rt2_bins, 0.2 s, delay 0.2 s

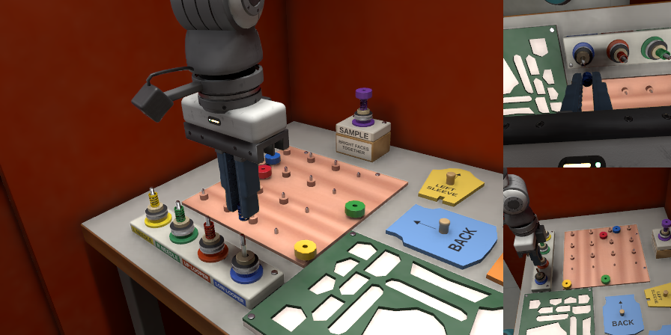R 427 -108 105, 1 0 -100, 52 86 0, 12. Base. Camera 7 -243 368, 86 25 -45, 23 -97 -9

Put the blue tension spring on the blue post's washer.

0 128 128 127 128 128 128 235 128 128 128
